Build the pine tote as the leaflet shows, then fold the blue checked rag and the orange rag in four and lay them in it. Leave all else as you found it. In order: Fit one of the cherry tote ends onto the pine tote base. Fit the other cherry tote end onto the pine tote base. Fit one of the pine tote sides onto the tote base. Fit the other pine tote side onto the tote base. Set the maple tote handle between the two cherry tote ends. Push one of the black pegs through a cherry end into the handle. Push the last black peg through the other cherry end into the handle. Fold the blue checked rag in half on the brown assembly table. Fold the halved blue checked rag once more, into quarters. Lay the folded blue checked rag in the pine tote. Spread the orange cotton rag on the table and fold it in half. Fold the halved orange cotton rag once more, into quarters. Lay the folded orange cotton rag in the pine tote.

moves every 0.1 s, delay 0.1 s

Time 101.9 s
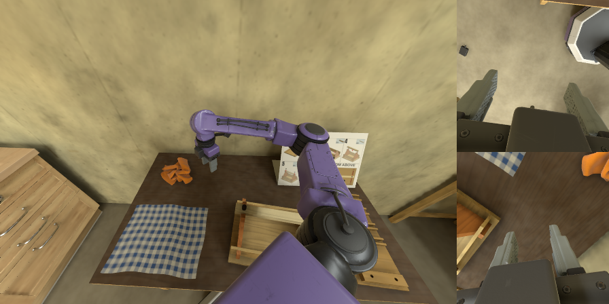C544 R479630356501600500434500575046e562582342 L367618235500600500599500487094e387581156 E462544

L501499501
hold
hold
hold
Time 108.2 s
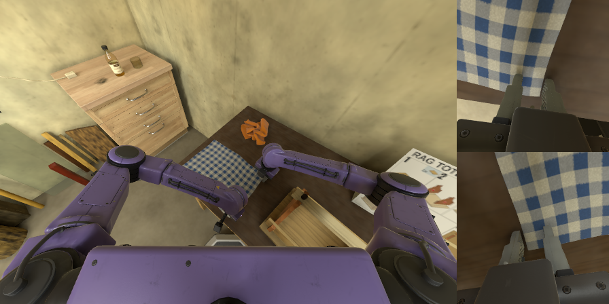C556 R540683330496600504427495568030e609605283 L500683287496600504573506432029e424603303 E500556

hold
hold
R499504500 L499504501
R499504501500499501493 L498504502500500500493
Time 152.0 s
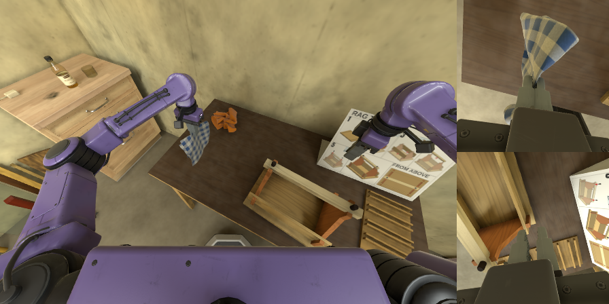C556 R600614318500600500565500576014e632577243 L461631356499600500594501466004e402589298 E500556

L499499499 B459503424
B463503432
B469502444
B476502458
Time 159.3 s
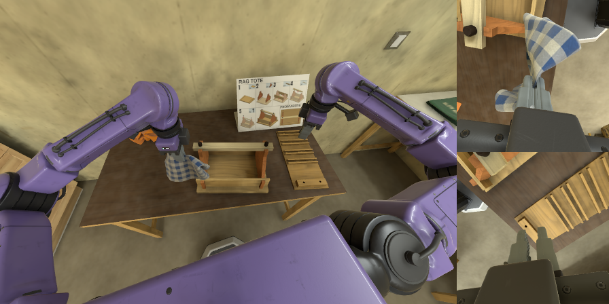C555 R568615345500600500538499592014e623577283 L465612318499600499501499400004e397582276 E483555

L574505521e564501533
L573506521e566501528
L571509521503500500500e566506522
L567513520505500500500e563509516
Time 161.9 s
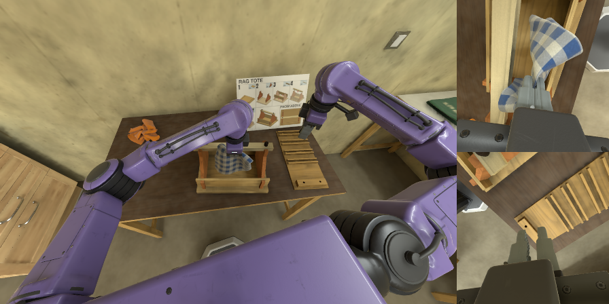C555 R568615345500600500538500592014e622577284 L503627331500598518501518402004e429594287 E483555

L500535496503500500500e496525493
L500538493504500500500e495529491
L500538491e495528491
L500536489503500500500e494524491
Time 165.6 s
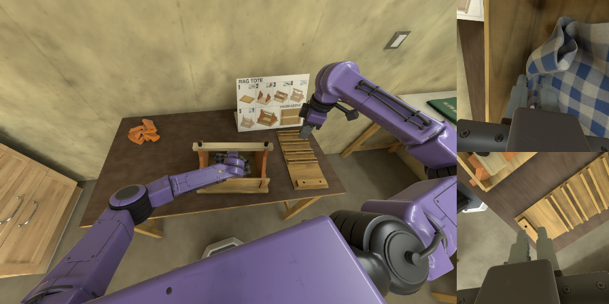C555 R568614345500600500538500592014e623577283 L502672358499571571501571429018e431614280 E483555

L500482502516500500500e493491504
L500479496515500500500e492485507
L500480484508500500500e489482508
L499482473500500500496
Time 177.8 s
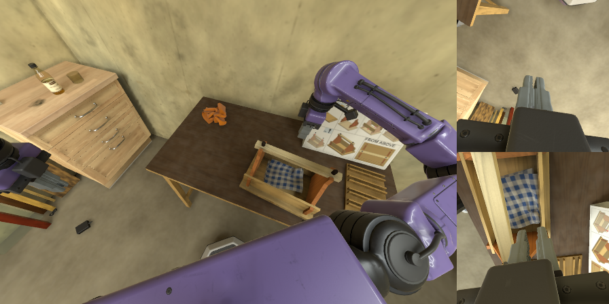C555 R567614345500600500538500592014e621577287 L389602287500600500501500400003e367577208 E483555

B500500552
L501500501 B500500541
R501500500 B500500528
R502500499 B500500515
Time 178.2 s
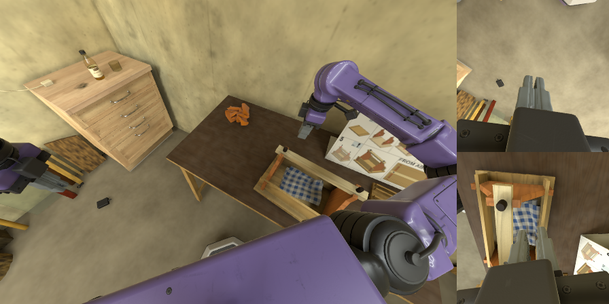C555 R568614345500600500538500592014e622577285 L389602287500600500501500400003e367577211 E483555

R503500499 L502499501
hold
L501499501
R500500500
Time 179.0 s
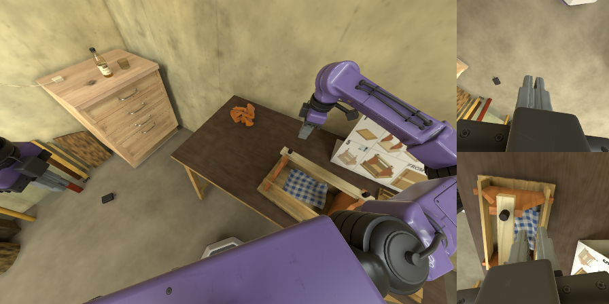C555 R568614345500600500538500592014e623577284 L389601287500600500501500400003e366577212 E483555

B501500499
B508500495
B521500488
B537499480
B549499473
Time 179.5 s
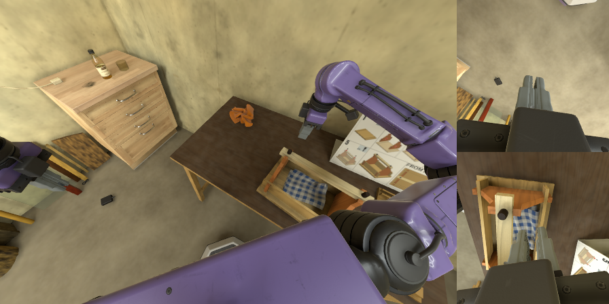C555 R568614346500600501538499592014e622577287 L389601288499600501501501400003e365577218 E483555

R500503506 B559498468
L500501505 B564498466
L501500501 B565498464
B562498467
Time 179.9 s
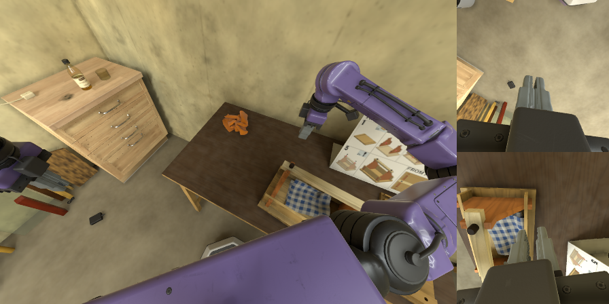C555 R568614345500600500538500592014e623577284 L389601287500600500501500400003e365577217 E483555

B556498469
B546499475
B533499483
R500499497 B518500491
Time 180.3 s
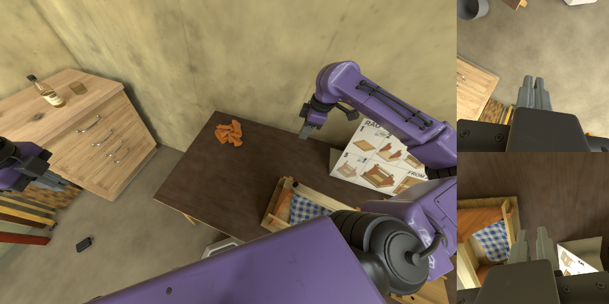C555 R568615344500600500538500592014e623577282 L389602287500600500501500400003e366577213 E483555

L501498494
hold
R500498497 L500498495
hold
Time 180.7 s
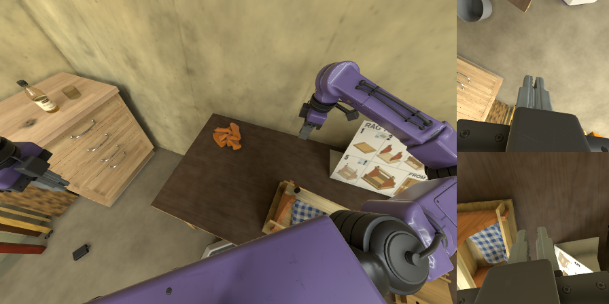C555 R568614345500600501538499592014e623577284 L389601287500600500501500400003e366577213 E483555

hold
hold
hold
hold
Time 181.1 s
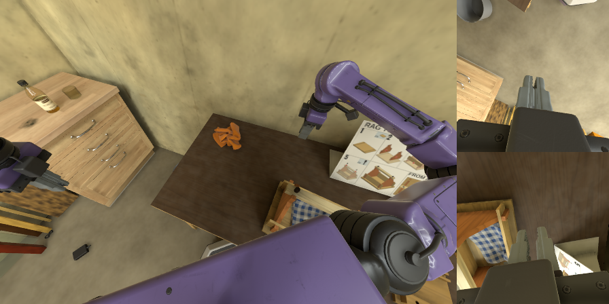C555 R568615345500600500538500592014e623577283 L389601287500600500501500400003e366577212 E483555

R497496500
R491496504500499500510
R481504511500498500500
R471515515500497500500
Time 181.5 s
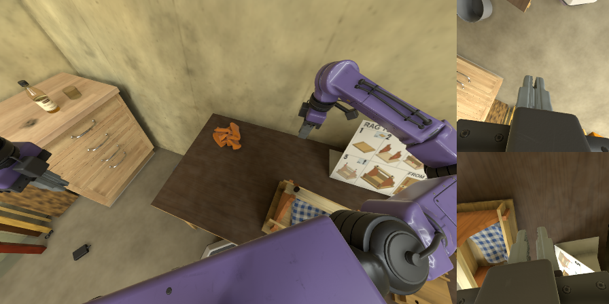C555 R566614346500600500538500592024e621576286 L389601287500600500501500400003e366577212 E483555

R461527520501496500500
R454534523501495500500
R450538525502495500500
R448540526502495500500
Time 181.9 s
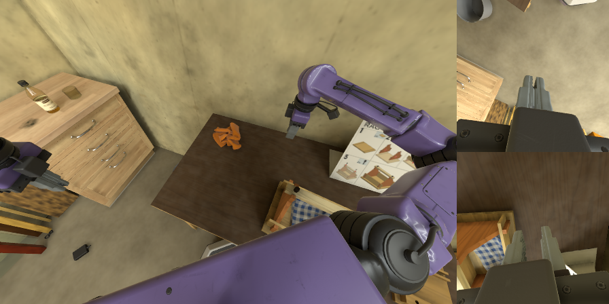C555 R555621352501600500534499594024e615573297 L389601287500600500501500400003e366577212 E483555

R447540526502495500500
R447540526502494500500e461506541
R447540526502494501500
R447540525502494501500
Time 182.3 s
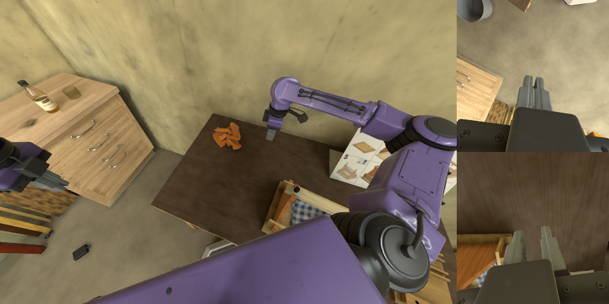C555 R539634360502600502529498596024e603574310 L389601287500600500501500400003e366577212 E483555

R446540526502495501500
R446540525502495500500
R446540526502495500500
R447540526502495500500e446521523
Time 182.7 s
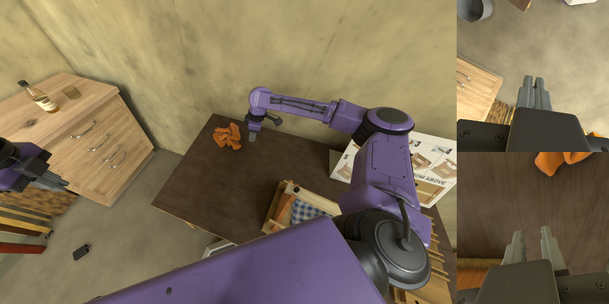C555 R522646368501600503523497597024e587578320 L389601287500600500501500400003e366577212 E483555

R447540526502495501500
R447540526502495501500
R447540526502494501500
R448539525502494500500
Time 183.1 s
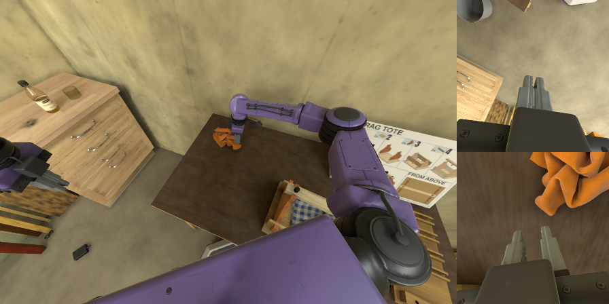C555 R506659376501600504518496598024e568585326 L389601287500600500501500400003e366577212 E483555

R452537523502495500500
R459534520502496500500
R471529514
R482523509
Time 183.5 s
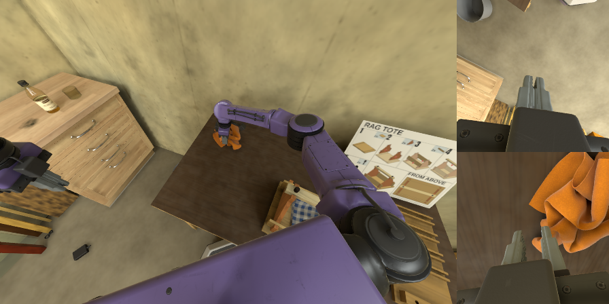C555 R493669382501600504513496599024e552591326 L389602287500600500501500400003e366577212 E483555

R492515504
hold
hold
R500501501
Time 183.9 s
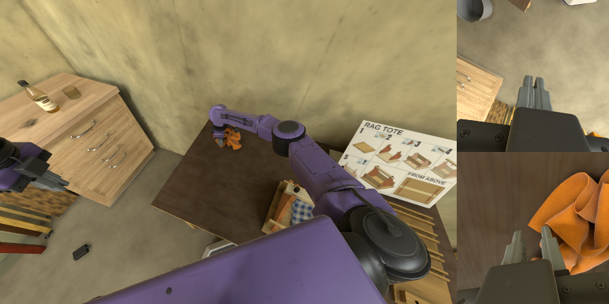C555 R488675384501600505512495599024e543595324 L389601287500600500501500400003e366577212 E483555

hold
hold
hold
R500507500
R500513500
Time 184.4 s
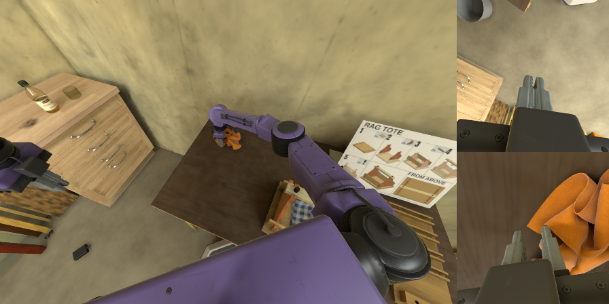C555 R488675385501600506512494599024e543595324 L389602287500600500501500400003e366577212 E483555

R500520500e493514494
R500523500
R501521500
R501517500
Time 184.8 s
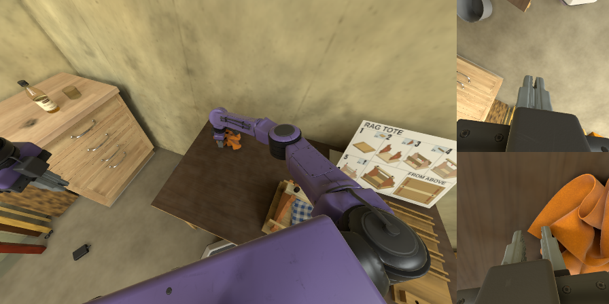C555 R488680385501600506512494599024e541598323 L389601287500600500501500400003e366577212 E483555

R500511500
hold
hold
hold
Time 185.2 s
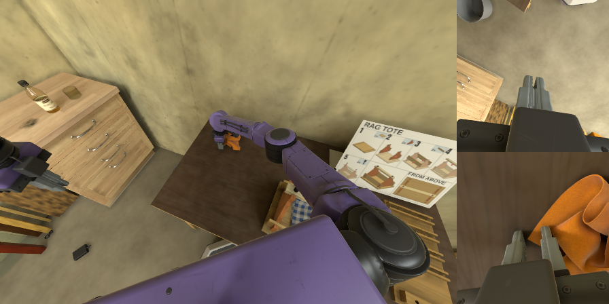C555 R488684385501600506512494599024e539600322 L389601287500600500501500400003e366577213 E483555

hold
R501504500
R501504501500500500492
R501504503
R501504505499500500493
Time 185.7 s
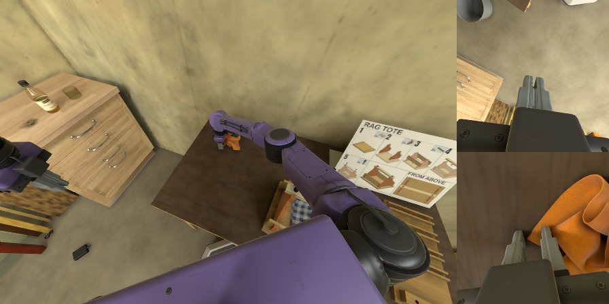C555 R488684385501600506512494599016e539600322 L389601287500600500501500400003e366577213 E483555

R501504506
R501504506499499500495
R501504506
R501504505
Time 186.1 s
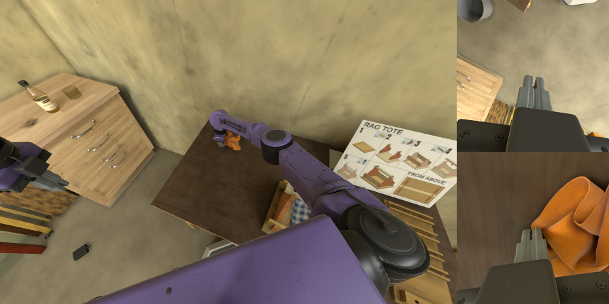C555 R488683387501600506512494599002e535601321 L389601287500600500501500400003e366577213 E483555

hold
R501504502
hold
R501502501
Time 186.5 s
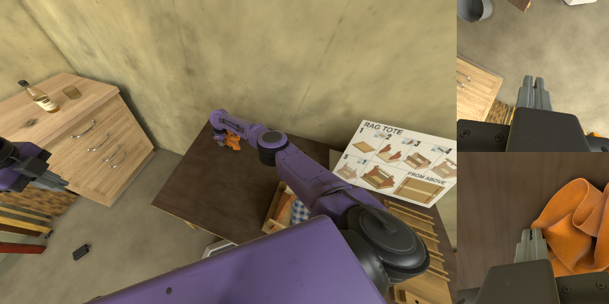C555 R488683388501600506511494599002e533601320 L389601287500600500501500400003e366577213 E483555

R501499501
R501495501
R501489501
R501484500
R500482499
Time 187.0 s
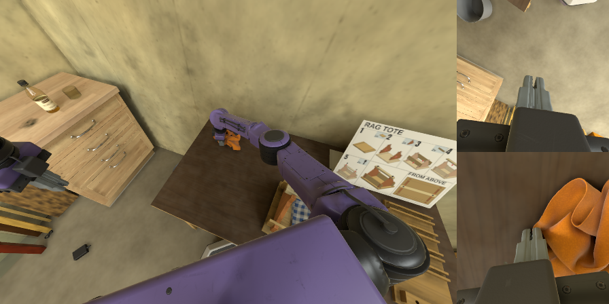C555 R488682388501600505511494599002e535600320 L389601287500600500501500400003e366577212 E483555

R501484499
hold
R500495500
hold
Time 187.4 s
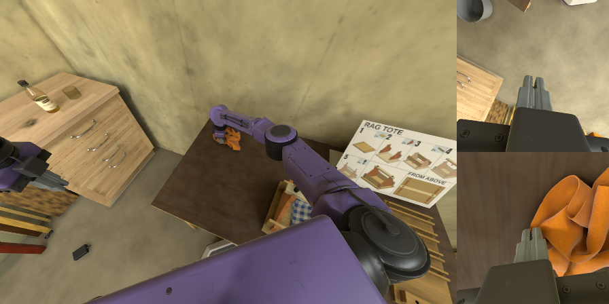C555 R488677388501600506511494599002e539597323 L389601287500600500501500400003e366577212 E483555

hold
hold
R500492499 L504496502501499499500
R500483498499500501500 L509493505501497498540
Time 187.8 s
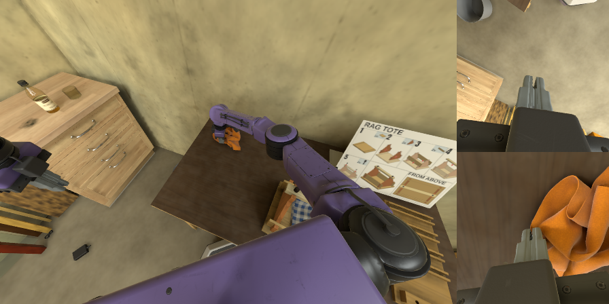C555 R488677387501600505511494599002e539597323 L389601287500600500501500400003e366577212 E483555

R501469497 L520498512503493496540
R501458496497501501500e519481507 L531506518504489494537
R501449494e520478508 L542516525506484492500
R501444493496500500500 L549521529507481490500
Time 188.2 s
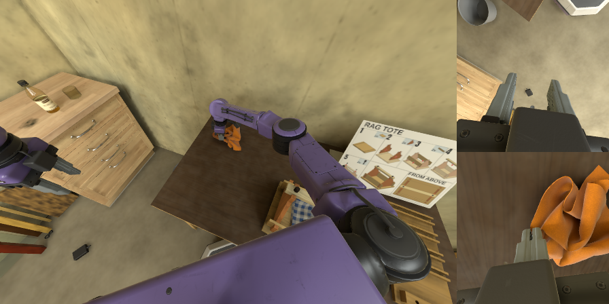C555 R488666386500600504512496599002e545591325 L397602292505600504511503401045e366577217 E483555

R501441494 L552523533508480489500
R501440494 L554524534508480488500
R500439494498500500500e511472503 L555524534508479488500e503514526
R501439494e509473502 L555524534508479487500e504517527
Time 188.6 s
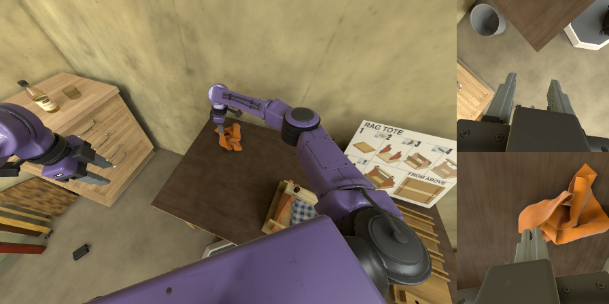C555 R489650385500600502511498599002e549585326 L411609301513598512530508405045e366579222 E483555

R501439494e506474501 L556524534509479488500e506519529
R501440495e504473500 L555524534509479488500e507520529
R500442495e501474499 L555524534509479488500e509521530
R500445496 L555524534509479487500
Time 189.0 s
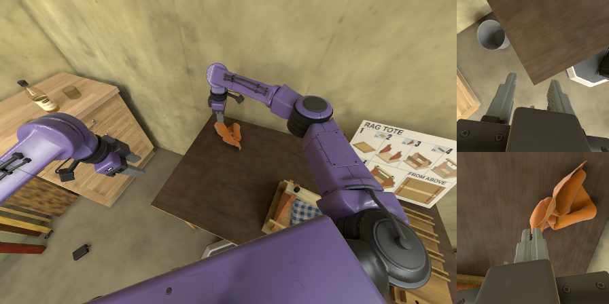C555 R489628383500600501512499599002e552574327 L430617313521594526555511417045e369586234 E483555

R500448496 L554523535509479487500
R501450497 L554523535509479488500e517523535
R500452498 L554523535508479488500e520525536
R500454498 L554523534508479488500e524526537
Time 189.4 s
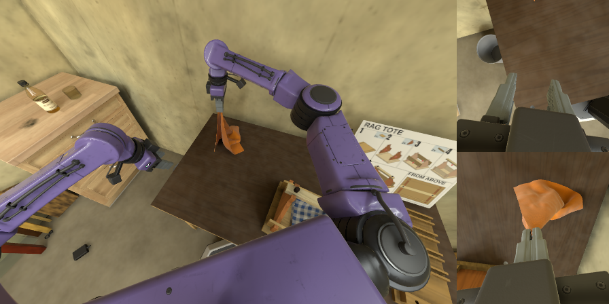C555 R489612382500600501512499599002e551566326 L447624324525588539573509432045e373593245 E483555

R500455499 L554523534509479488500e526527535
R500457498 L552523533509479488500e530528534
R501457499 L548522531508481489500e531527531
R500459498 L542520527507483490500e530525526
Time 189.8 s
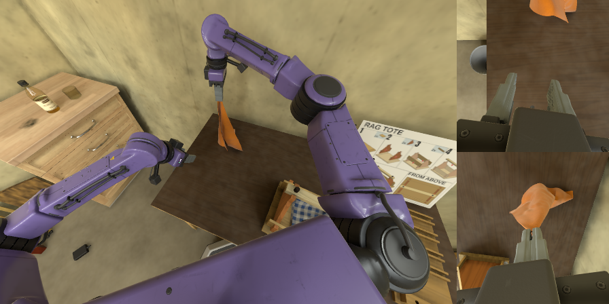C555 R489599382500600501512499599002e548560324 L463632335526581552587504451045e382601256 E483555

R500464499 L531519520506488493500
R500471499 L519518512504492495500
R500481499 L509514506
hold
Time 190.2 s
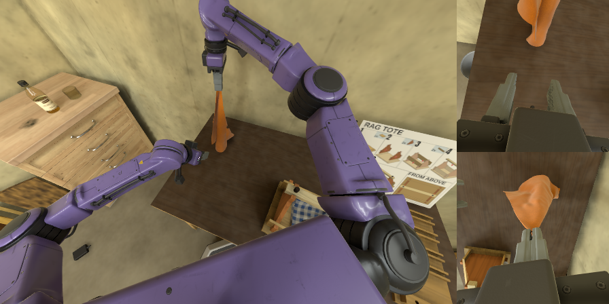C555 R489589381500600501512499599002e545556323 L470637340525577558592501461045e387605261 E483555

hold
hold
hold
hold
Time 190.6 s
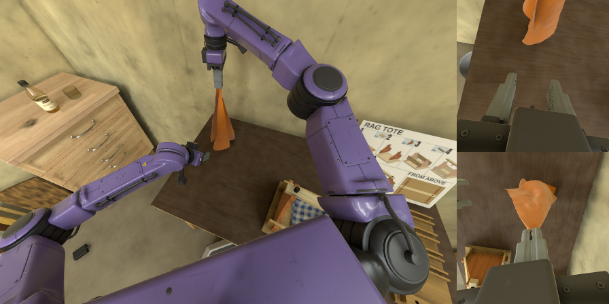C555 R489588381500600501512499599002e545555322 L471638340525577559592500461045e388607261 E483555

R500500500
hold
hold
hold
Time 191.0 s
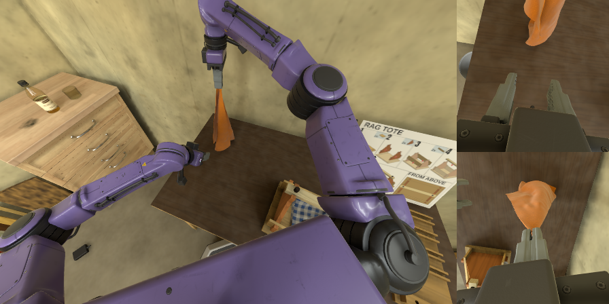C555 R489588381500600501512499599002e545555322 L471638340525577559592500461045e388607261 E483555

hold
hold
hold
hold
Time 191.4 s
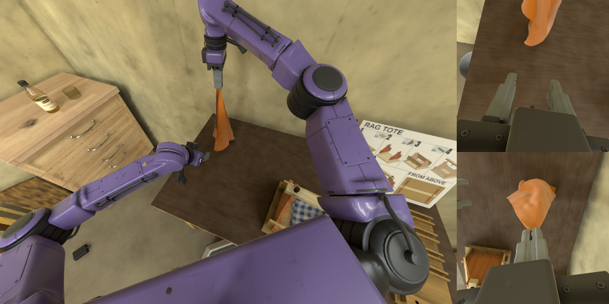C555 R489588381500600501512499599002e545555322 L471638340525577559592500461045e388607261 E483555

hold
hold
hold
hold
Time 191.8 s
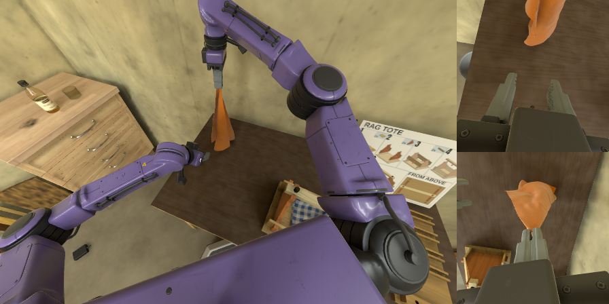C555 R489588381500600501512499599002e545555322 L471638340525577559592500461045e388607261 E483555

hold
hold
hold
hold
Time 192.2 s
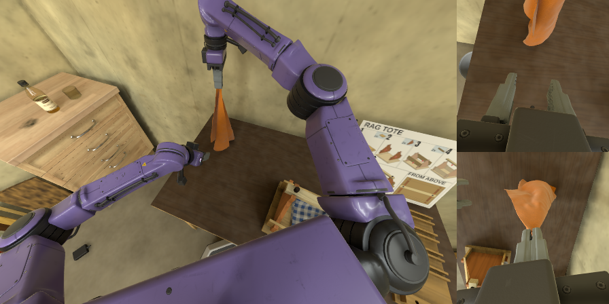C555 R489588381500600501512499599002e545555322 L471638340525577559592500461045e388607261 E483555

hold
hold
hold
hold
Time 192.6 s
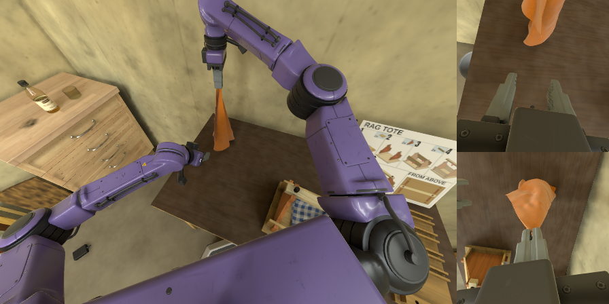C555 R489588381500600501512499599002e545555322 L471638340525577559592500461045e388607261 E483555

hold
hold
hold
hold
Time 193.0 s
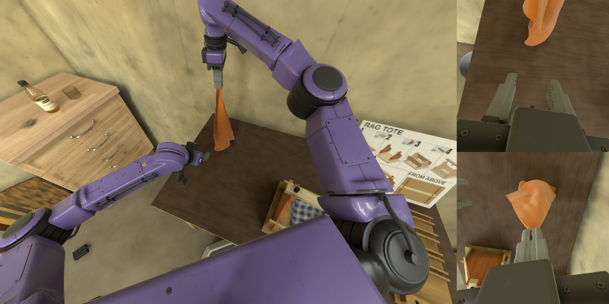C555 R489588381500600501512499599002e545555322 L471638340525577559592500461045e388607261 E483555

hold
hold
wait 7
L502499500501498500500
L504499501503496499500
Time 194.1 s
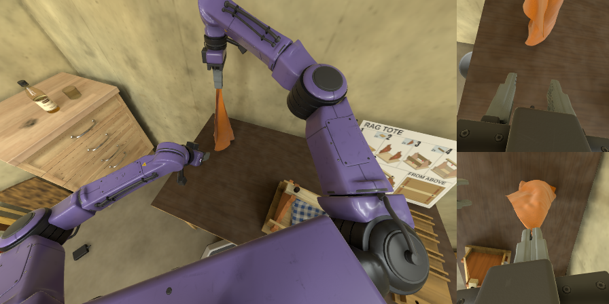C555 R489588381500600501512499599002e545555322 L471638340525577559592500461045e388607261 E483555

L508499502505493499500
L510499503508490499500
L513499503510486499500
L516499503511484498500e521519508
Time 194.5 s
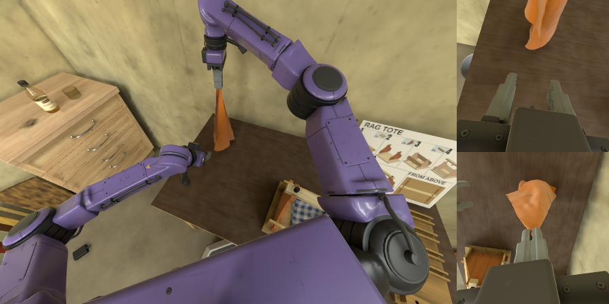C555 R489588381500600501512499599002e545555322 L473638341521573565595501468045e391609262 E483555

L517498504512482497500
L517498506513482497500
L517499509514482498500
L516502512513482498500
